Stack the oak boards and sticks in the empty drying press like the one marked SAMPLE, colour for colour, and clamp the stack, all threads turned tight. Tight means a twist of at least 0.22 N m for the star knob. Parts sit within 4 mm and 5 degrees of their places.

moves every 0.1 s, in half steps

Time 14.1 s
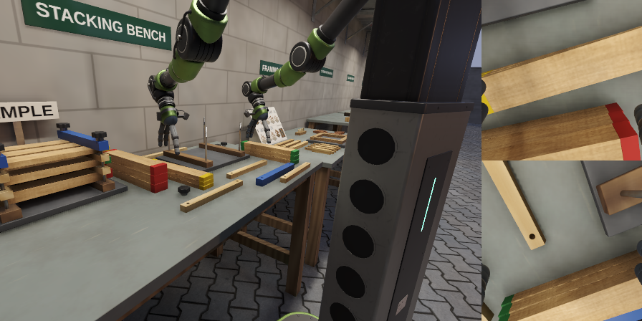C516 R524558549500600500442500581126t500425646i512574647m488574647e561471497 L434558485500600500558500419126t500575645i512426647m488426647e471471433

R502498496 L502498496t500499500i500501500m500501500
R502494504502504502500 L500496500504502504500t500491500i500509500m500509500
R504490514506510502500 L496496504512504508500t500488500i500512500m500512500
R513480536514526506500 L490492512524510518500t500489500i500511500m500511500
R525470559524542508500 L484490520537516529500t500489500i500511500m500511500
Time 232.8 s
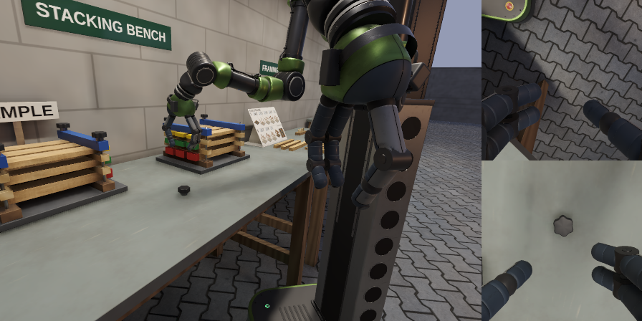C516 R455545445500600500594500467052t500464646i512534646m488534647e543498488 L529524313500600500526500404037t500528645i512474646m488473647e577498392

R508504500
R506516500
R502538500
R500560502
R502588502
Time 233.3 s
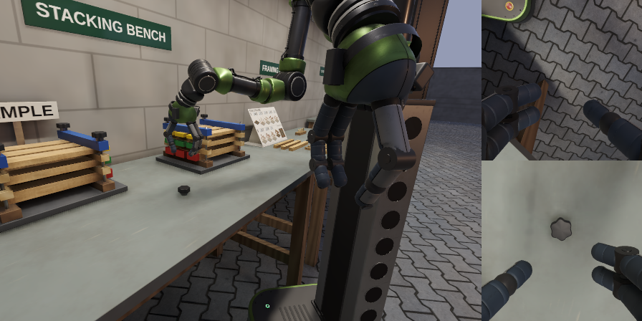C516 R456552445500600500594500467052t500464646i512534646m488534647e543498488 L530524313500600500526500404037t500528645i512474646m488473647e577498392

R504606502
R504608502
R504598502
R502574500
R502550500
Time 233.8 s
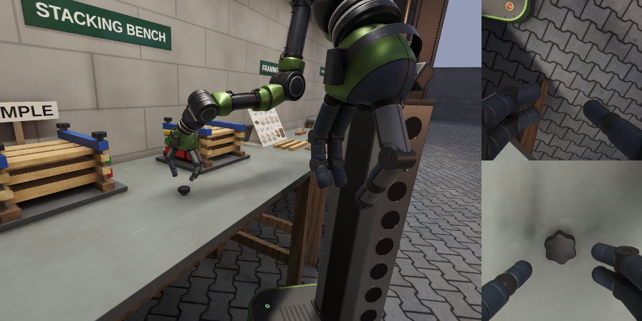C516 R456572445500600500594500467052t500464646i512534646m488534647e542498487 L530524313500600500526500404037t500528645i512474646m488473647e577498392

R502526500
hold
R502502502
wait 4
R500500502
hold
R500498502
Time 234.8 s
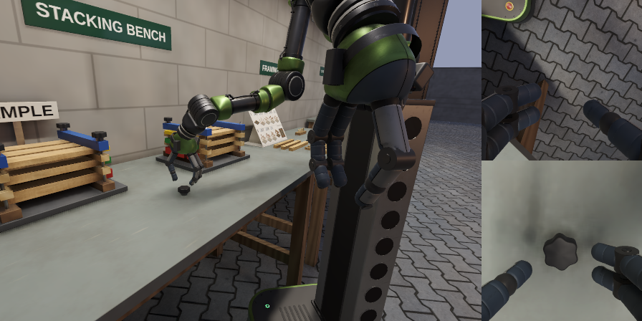C516 R456574445500600500594500467052t500464646i512534646m488534647e541498487 L530524313500600500526500404037t500528645i512474646m488473647e577498392

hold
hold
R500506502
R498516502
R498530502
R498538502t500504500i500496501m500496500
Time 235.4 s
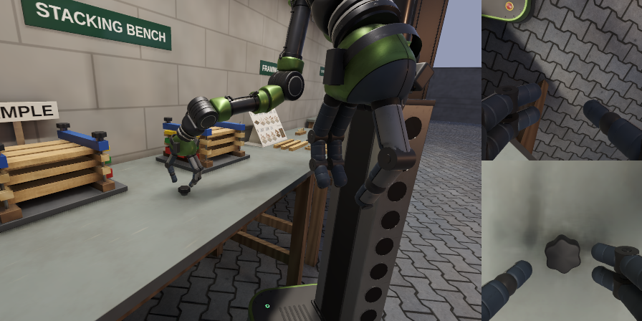C516 R455576445500600500594500467052t500464646i512534646m488534647e541497487 L530524313500600500526500404037t500528645i512474646m488473647e577498392

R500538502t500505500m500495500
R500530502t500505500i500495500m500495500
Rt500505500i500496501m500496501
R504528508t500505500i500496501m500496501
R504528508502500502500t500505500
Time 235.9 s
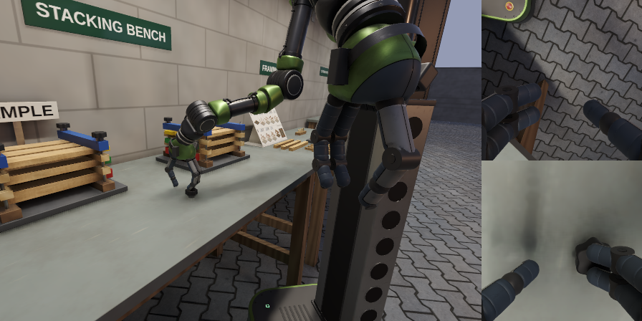C516 R455579444501600499594499467041t500471646i512530645m488529645e539497485 L531524313500600500526500404037t500528645i512474646m488473647e577498392

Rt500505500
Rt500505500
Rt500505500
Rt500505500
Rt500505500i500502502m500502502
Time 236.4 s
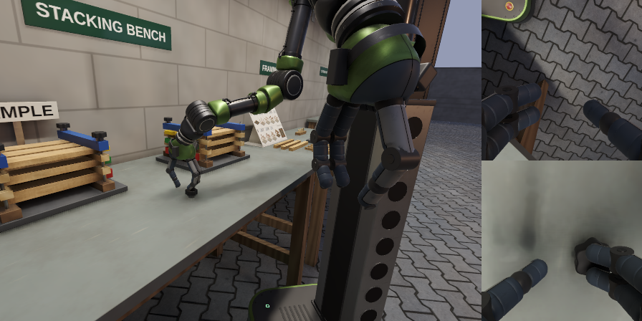C516 R455579444502600499594498467032t500479646i512529645m488529645e539497485 L531524313500600500526500404037t500528645i512474646m488473647e577498392

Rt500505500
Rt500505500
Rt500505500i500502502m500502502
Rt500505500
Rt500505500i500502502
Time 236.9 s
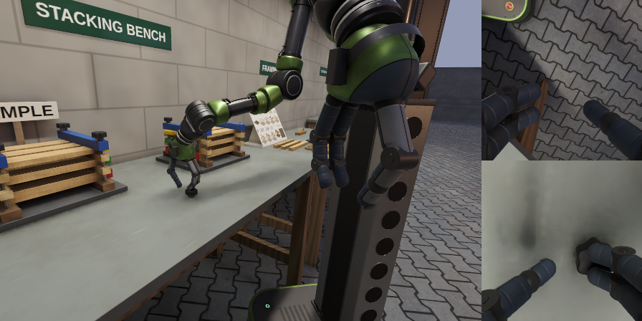C516 R455579444502600499594498467027t500486646i512530645m488530645e538497485 L530524313500600500526500404037t500528645i512474646m488473647e577498392

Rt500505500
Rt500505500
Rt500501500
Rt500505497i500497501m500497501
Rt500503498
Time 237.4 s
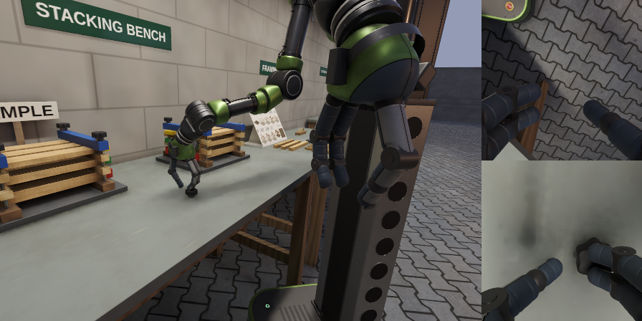C516 R455579444502600499594498467021t500492646i512531645m488530645e538497485 L531524313500600500526500404037t500528645i512474646m488473647e577498392

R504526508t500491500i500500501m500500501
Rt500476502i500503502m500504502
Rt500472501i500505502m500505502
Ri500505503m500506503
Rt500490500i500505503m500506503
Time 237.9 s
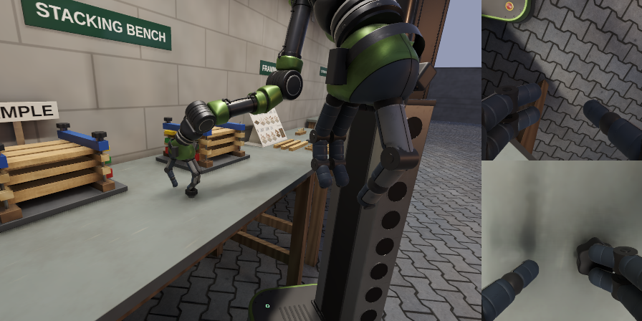C516 R455579444501600499594498467043t500471646i512531644m488531644e538497485 L530524313500600500526500404037t500528645i512474646m488473647e577498392

Ri500505504
Ri500506504m500506504
R508522506m500507504
R508514506i500506504
R508500506i500507503m500508503
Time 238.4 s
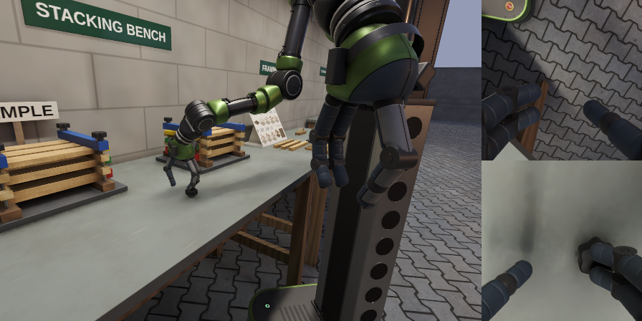C516 R454579445501600499594498467050t500465646i512532646m488532646e538497485 L530524313500600500526500404037t500528645i512474646m488473647e577498392

R508478506i500507503
R508464506i500507502m500508502
R506456502i500502500m500502500
R504462502i500497498m500497498 L504498502
Ri500496498m500495498
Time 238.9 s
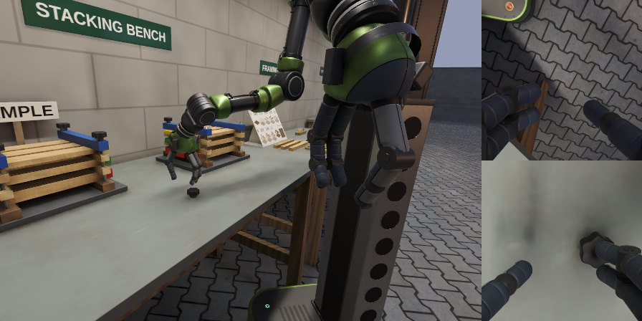C516 R455573445500600500594500467056t500465646i512538648m488538648e541498487 L530524313500600500526500404037t500528645i512474646m488473647e577498392

hold
hold
hold
hold
R512500496
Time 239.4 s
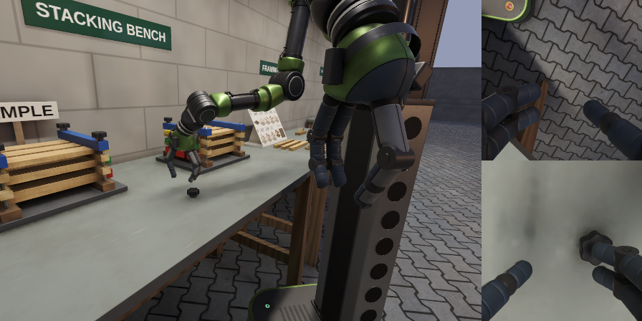C516 R455572445500600500594500467053t500465646i512535647m488535647e542498487 L530524313500600500526500404037t500528645i512474646m488473647e577498392

R524502492500504500500
R540512485500506500500
R548524479500508500500
R542538483
R528548489500504500500t500505500i500495500m500496500
